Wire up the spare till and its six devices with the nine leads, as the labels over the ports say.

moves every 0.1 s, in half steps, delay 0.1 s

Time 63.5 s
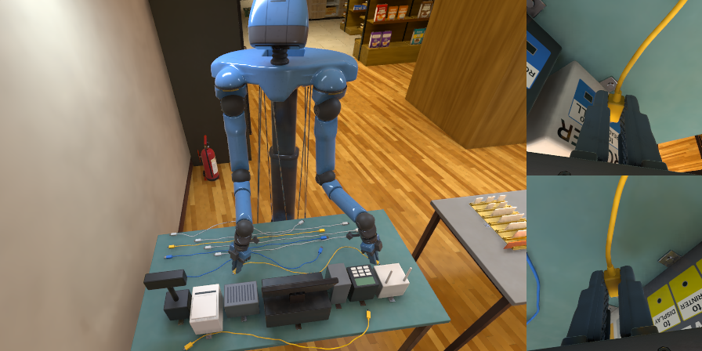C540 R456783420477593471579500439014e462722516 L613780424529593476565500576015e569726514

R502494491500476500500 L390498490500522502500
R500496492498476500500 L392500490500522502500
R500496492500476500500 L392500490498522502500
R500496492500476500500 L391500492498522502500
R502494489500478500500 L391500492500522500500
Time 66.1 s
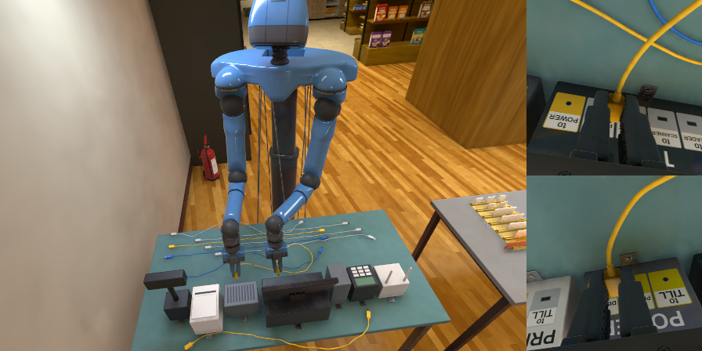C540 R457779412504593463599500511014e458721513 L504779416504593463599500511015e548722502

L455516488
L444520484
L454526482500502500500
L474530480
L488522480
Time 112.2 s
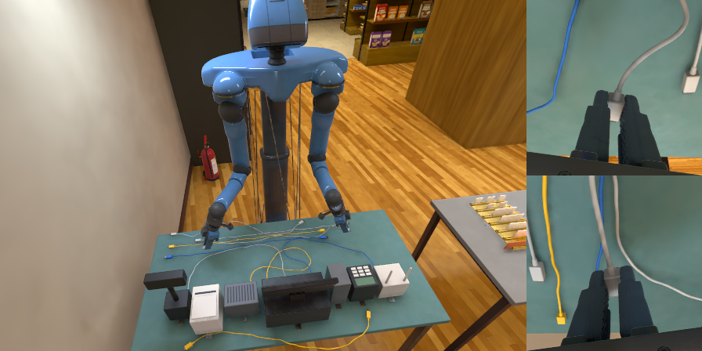C540 R417780450466593484544500410014e461726537 L592780469537593491523500597015e565725555

R501498456500464500500 L422500445500536502500
R501500456500464500500 L422498445500536502500
R501500456498464500500 L420500445500536500500
R501498454498464500500 L420500445500538500500
R501498454500464500500 L422498445500538502500
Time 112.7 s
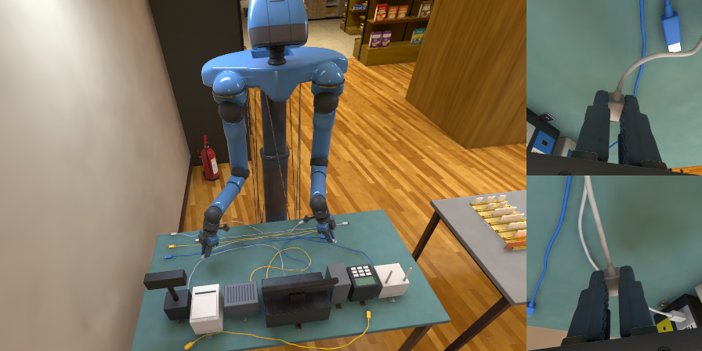C540 R418780438474593473572500431014e459726530 L570780454532592480555499584015e567726546

R501498456500464500500 L422498447500536502500
R501498458500464500500 L422500447500536502500
R503498458500464500500 L420498447500536502500
R503498456500464500500 L420498447500536500500
R501498456500464500500 L422498447500536500500
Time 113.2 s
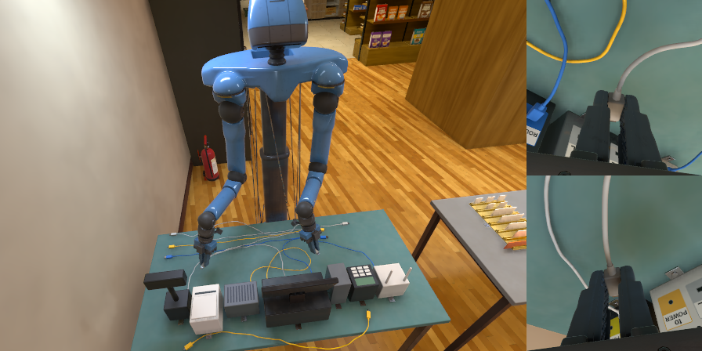C540 R418779427484593466590500457014e456726521 L550779441523593471578500562015e563726533

R501498456500464498500 L422498447500536502500
R503498458500466498500 L420498447500536502500
R503498460500466500500 L421498449500536500500
R503498460500466500500 L425498451500534500500
R502498464500470500500 L432498458500530502500
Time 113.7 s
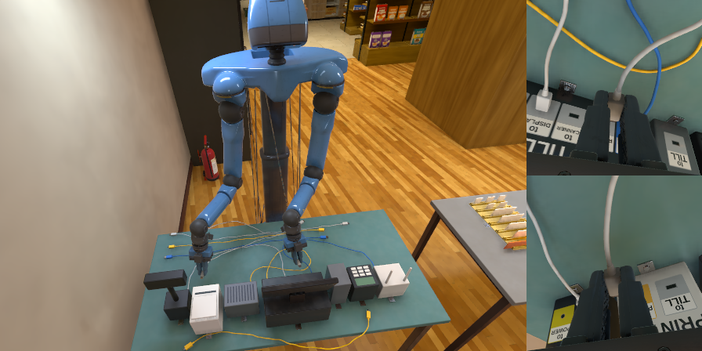C540 R419779415496593463599500489014e451724510 L528779426513593465595499532015e555723519

R501500472498476500500 L446498466500524502500
R502498482498482500500 L463498476500518502500
R501498490500490500500 L478498485500512500500
R500498496500496500500 L491498495
hold
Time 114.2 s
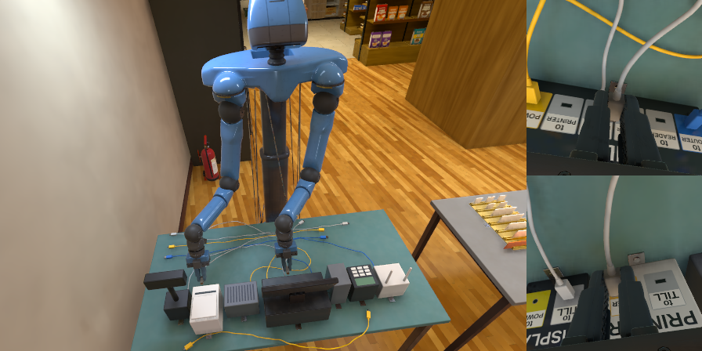C540 R419779407504593463599500510014e448722503 L514779417504593463599500511015e549719509

hold
hold
L500500500
R508502499 L492502497
R523506497 L479506494
R541512495 L461512489
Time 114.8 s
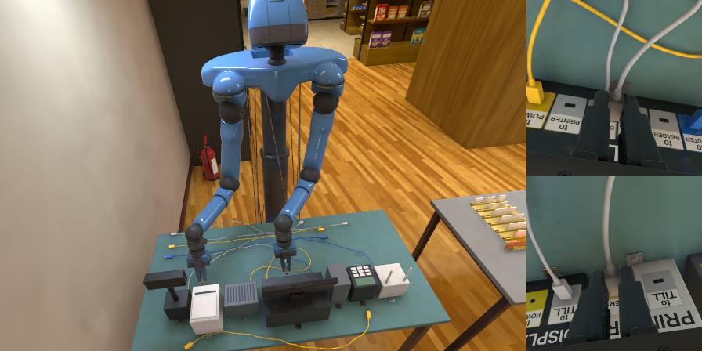C540 R420779407504593463599500510014e448722503 L513779417504593463599500511015e549719509

R557520492 L446520482
R556526488 L448526478
R538530482 L467530476
R518526480 L484526478
R508512481 L496512479
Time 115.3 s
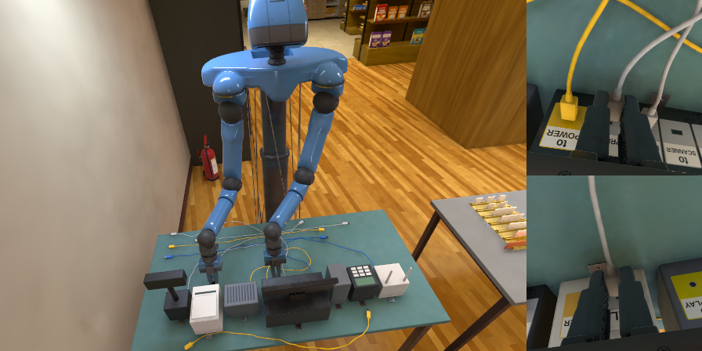C540 R432786404504593463599500510014e451722503 L502786411505593463599499511015e540712500

R504502482 L502502482
R502496484 L504498484
R502496484 L502496484498502500500
R502496478 L502498478
R503498470 L501500470496500502500
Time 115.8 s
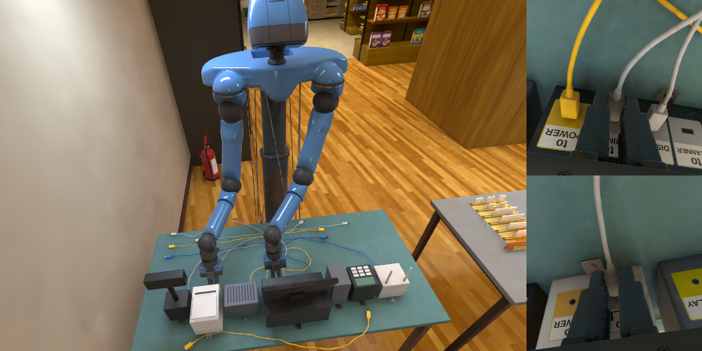C540 R433787401504593464599499510014e451721498 L502787408505593464599499510015e538708494

R502502464494498501500 L502504462
R503506456 L503506456494500501500
R503510452492500499500 L501510452
R504510450 L501512452
hold
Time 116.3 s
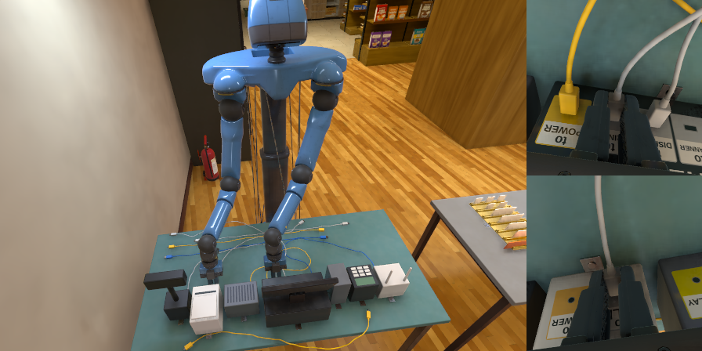C540 R433787400504593464599500511014e450719495 L502787406505593463599499511015e536704489

R503510452 L501510456494500501500
hold
hold
hold
R504512450 L504512448
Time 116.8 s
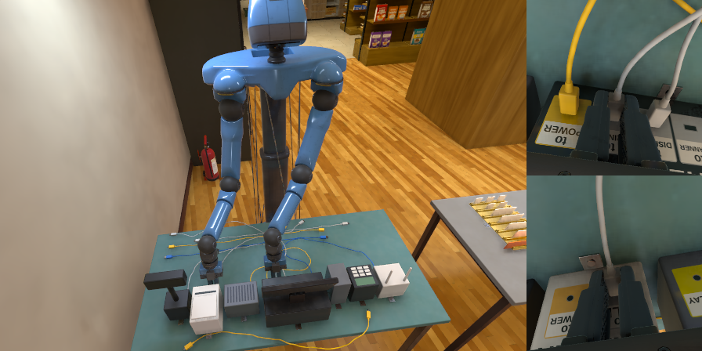C540 R433787399504593464599500511014e450719494 L502787406505593463599499511015e536704489

R504514444 L504514444
hold
R504514446
R503512454 L503512452
R504508464494500499500 L502510464496500502500
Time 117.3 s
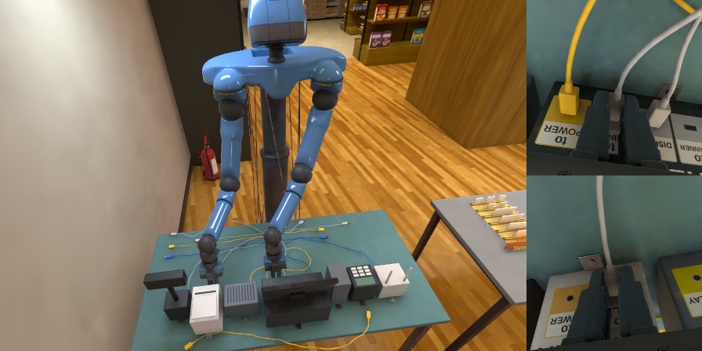C540 R433787399504593464599500511014e450718493 L502787406505593463599499511015e536702488

R502506478496500500500 L501506478
R501502490498500500500 L499502490498500502500
R500500496 L500500496
R502498500 L500498500
L500498500500500500500
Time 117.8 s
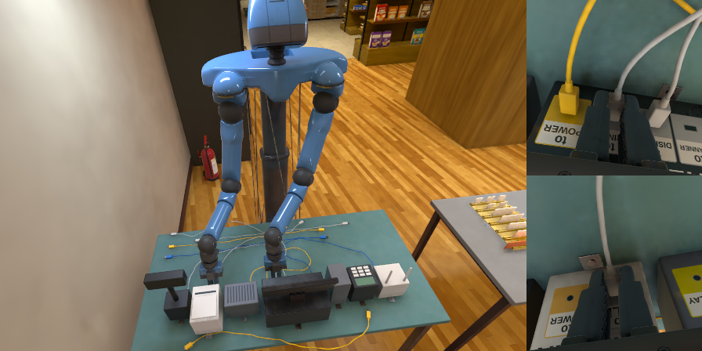C540 R433787399504593463599500511014e451721497 L502787406504593463599500511015e538708493

hold
R502498500
hold
R502498502500500500514 L500498502500500500514
hold
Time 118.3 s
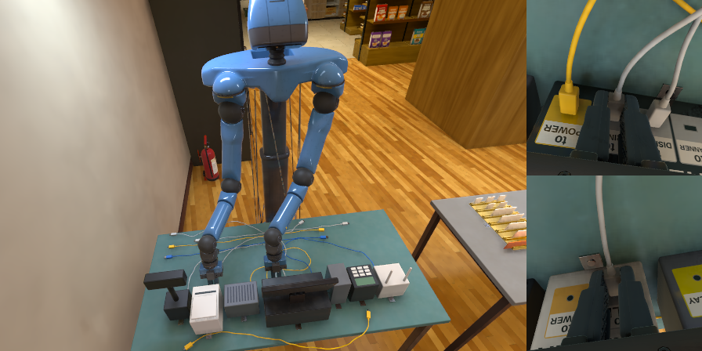C540 R433787399504593463599500511014e451721498 L502787406504593463599500511015e538708494

hold
L500498504
hold
hold
hold
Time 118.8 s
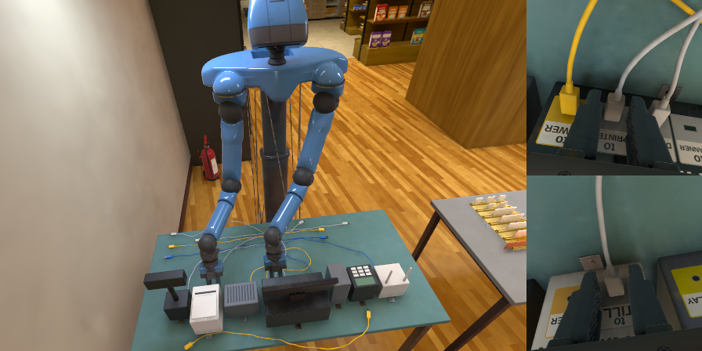C540 R433787400504593463599500510028e451721498 L502787407504593463599500511029e538708494

hold
hold
hold
hold
R499484508 L499488508
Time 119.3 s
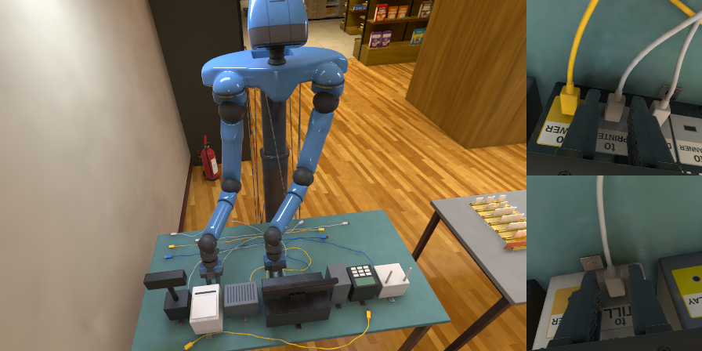C540 R433787400504593463599500510028e451721498 L502787407504593463599500511029e538708494

R496468518 L498472516
R488454531500506500500 L503458527500496502500
R479450540500512500500 L510450537500492502500
R465468540500522500500 L529464548500482500500
R452490537500532500500 L547486550500472498500
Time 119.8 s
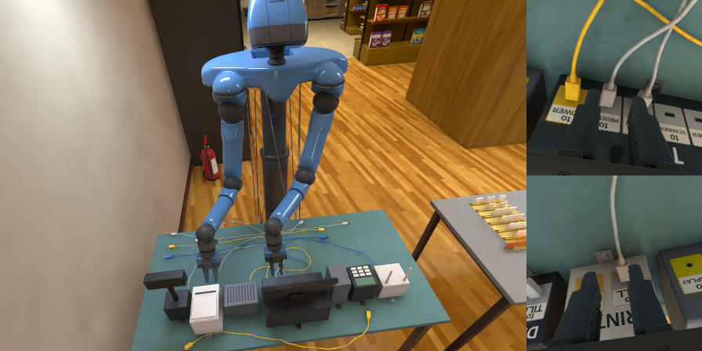C540 R430777407501593463600500504028e452723504 L504778413505593463599501515029e542714501

R446502532500536500500 L553500548500466498500
R446504532500536500500 L553504546500466500500
R448504532500536500500 L555506549500466500500
R448502534500536500500 L555504549500466498500
R448502536500536500500 L553504548500466500500
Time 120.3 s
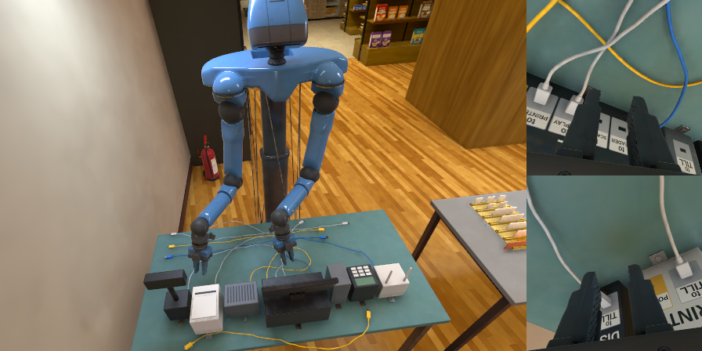C540 R415778416489593464595500470028e452724511 L518778427517593467589500545029e549721514

R448502536500536500500 L553504548500468500500
R446504534500536502500 L555504549500468498500
R448504534502536502500 L553504548500466498500
R448504536502536500500 L553504548500466500500
R448502536500536500500 L553502548500468500500
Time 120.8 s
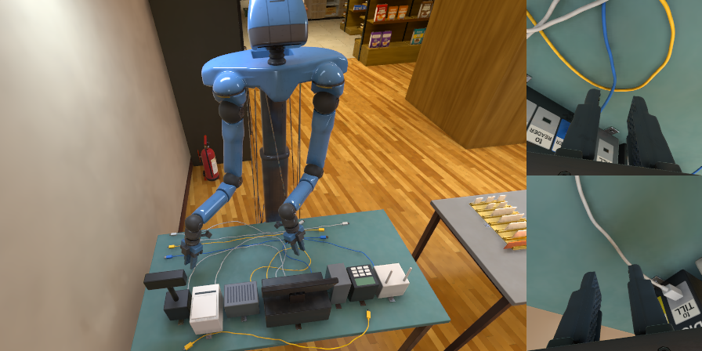C540 R400778426477593471580500439028e451725514 L533779441526593474571500571029e556724525

R448502536500536500500 L553504550500466500500
R448502536500536500500 L553504550500466500500
R448502534500536502500 L553504550500468498500
R450504535500536502500 L551504550500468498500
R450506537500536500500 L553506548500466500500
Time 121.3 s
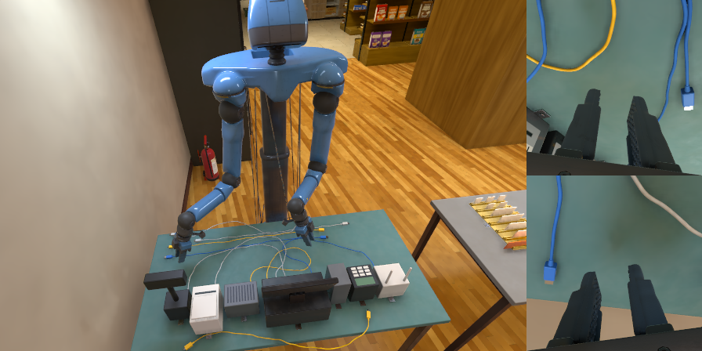C540 R386779436468593480554500416028e449725514 L547780454533593483545500589029e563726535

R450510537500536500500 L553508548502466500500
R450514537502536500500 L549514548502468498500
R452518535502534500500 L547518548500470498500
R458518531500530500500 L540516539500474500500
R467514524500524500500 L531514532500480500500
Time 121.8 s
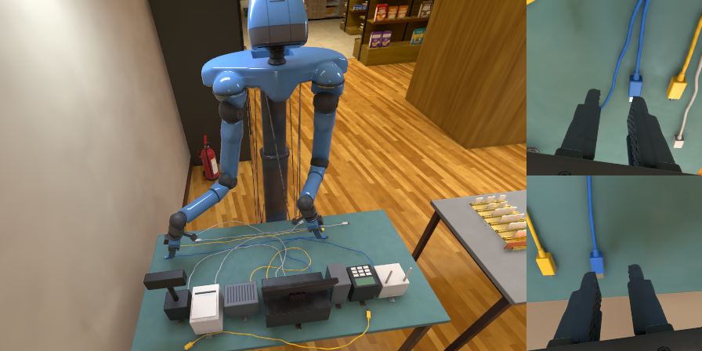C540 R372783445464593492523500403028e445724512 L561783468537593494516500599029e567726545

R476510517500518502500 L522512523500486500500
R485506510500510502500 L515508514500490500500
R493502505500504500500 L507504507
hold
hold
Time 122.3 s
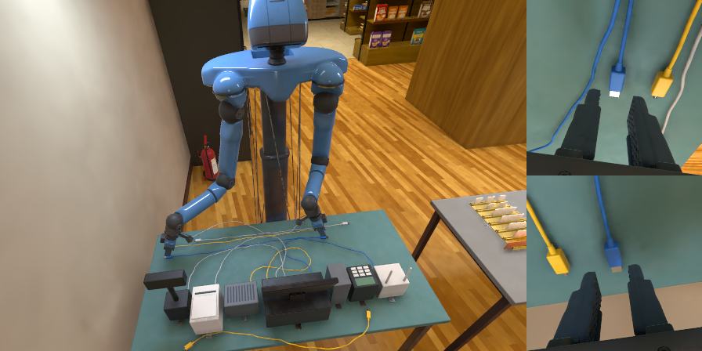C540 R367785449463593496512500401028e442723511 L566785472537593498506500600029e568726549

R500512500500500500492 L500510500500498500492
R500526498 L500524500500496500500
R498534498 L500534500500496500500
R498536498 L500536500500496500500
R500532500 L500530500500496500500
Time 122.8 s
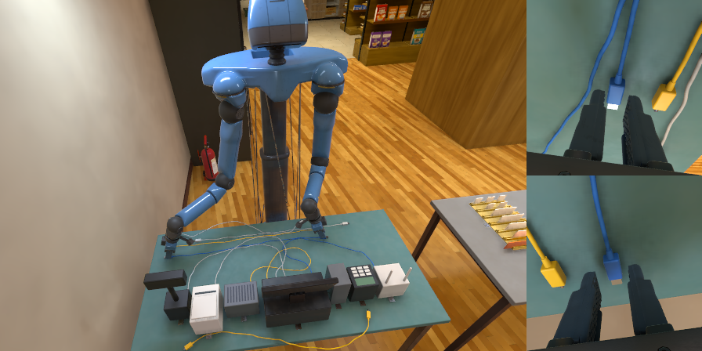C540 R367791449463593496511500401026e441723510 L566791472537593499503500600021e568726548

R500522500 L500522500500496500500
R500510500 L500512500
hold
hold
R500500500500500500480 L500498500500500500480
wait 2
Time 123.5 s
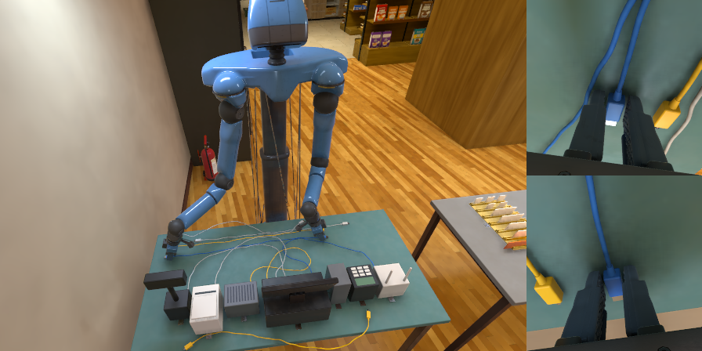C540 R367795449463593496511500401020e441722509 L566795472537593500501500600021e568726547

R500498500
hold
hold
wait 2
R504484502 L498488502
R509466507500498500500 L494472503
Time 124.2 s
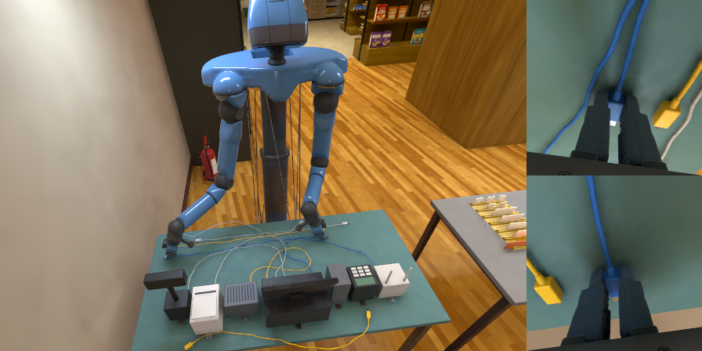C540 R367795449463593496511500401014e441722509 L566795472537593500501500600015e568726547

R521446508500496500500 L492454503500504500500
R538434506500494500500 L492442501500510500500
R565444495500486500500 L500450486500518500500
R590466484500476500500 L507466471500526500500
R603484476502472500500 L512478461500530500500
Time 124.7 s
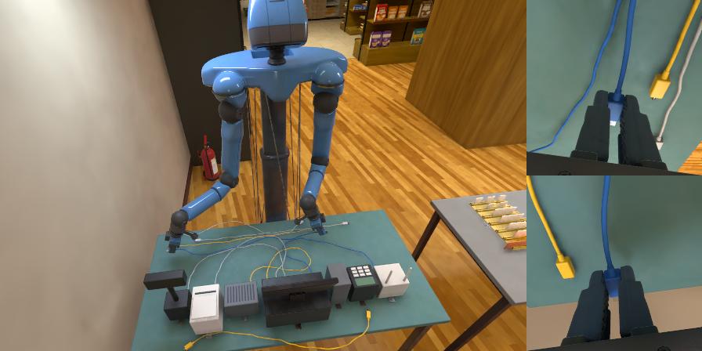C540 R376782449463593493518500402014e448725515 L564784471537593497509500600015e568726548

R606496474500472498500 L515488459500532500500
R605500476500472498500 L515492459500532500500
R607500476500472498500 L512494461498532500500
R607500476500472500500 L512496463498532500500
R605500478500472500500 L512498463500532500500
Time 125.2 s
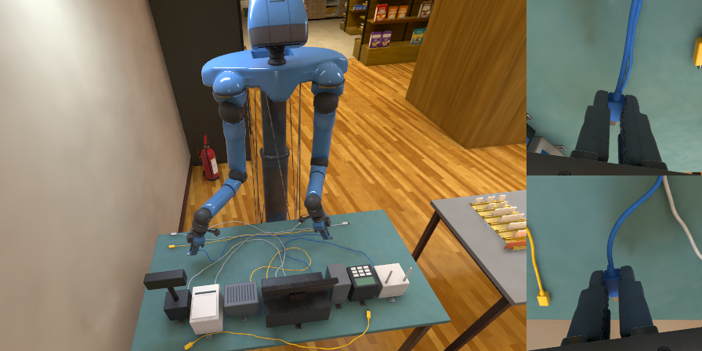C540 R402779443465593485541501409014e457726525 L567780461535593487535500594015e567726546

R605500478500470498500 L512500461500532500500
R608500474498470498500 L512500461500532498500
R607502476500472498500 L512498461500532500500
R607502476500472498500 L512498463500532500500
R607500476500472498500 L512498463498532500500
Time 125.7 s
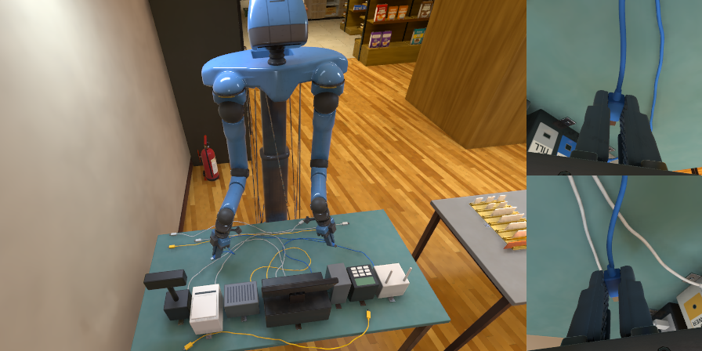C540 R434779437471593476566501424014e459726530 L571780449529593476564500577015e566726542

R607500476500472500500 L512498461498532500500
R607500476500470500500 L512498461500532500500
R607500476500470498500 L512498463500532500500
R607500476500472498500 L512498463500532500500
R608500474500472498500 L510498463500532500500
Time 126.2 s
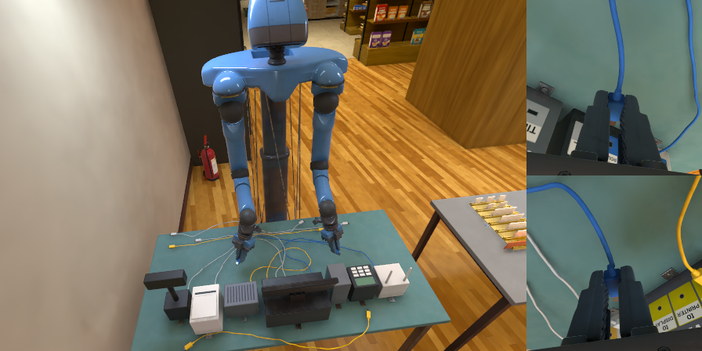C540 R463779430479593469584501445014e459726527 L575779439520593468585500553015e566726537

R609500476500472498500 L510498463500532500500
R609498476500472498500 L512498465500532500500
R607498476500470498500 L512498465500532500500
R607498478500470498500 L512498465500530500500
R607498480500472498500 L510498465500530500500
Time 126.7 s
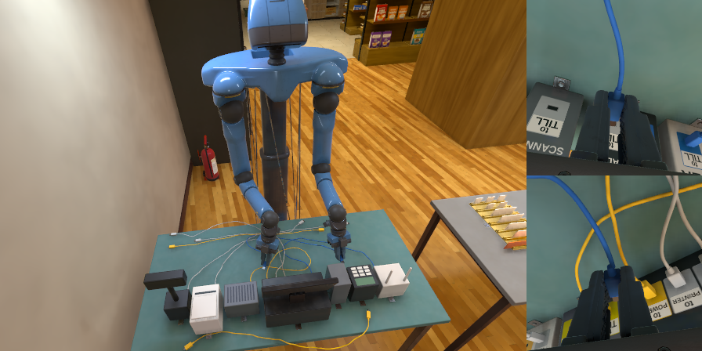C540 R493779424488593465595501469014e465725516 L578779429509593464597500525015e567726530

R603498480500474500500 L510498467500528500500
R589500482500476500500 L509498473500524500500
R572500484500480498500 L506498479500520500500
R551498490498486498500 L504500486500514500500
R533496496498492498500 L503498490498508500500
